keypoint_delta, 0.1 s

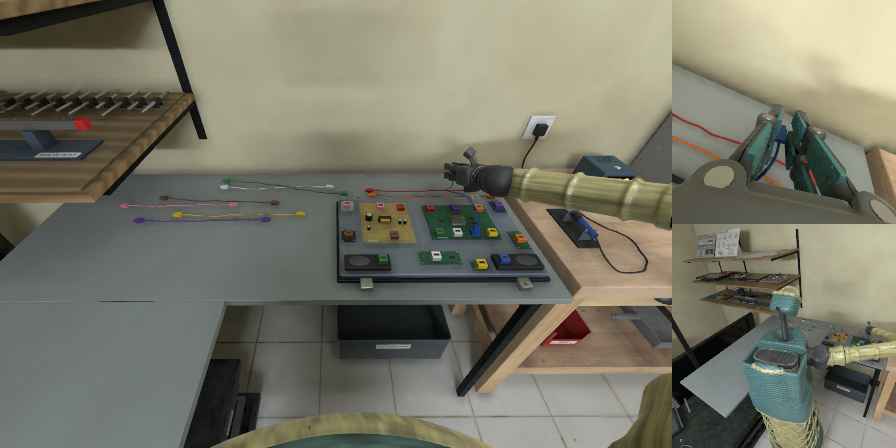R 391 538 856, -18 42 89, 98 -1 20, 15. Base. Head -12 42. Camera 1486, 0 67 74, 100 0 0

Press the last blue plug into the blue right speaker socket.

R513492490480500490449500490 B500500500
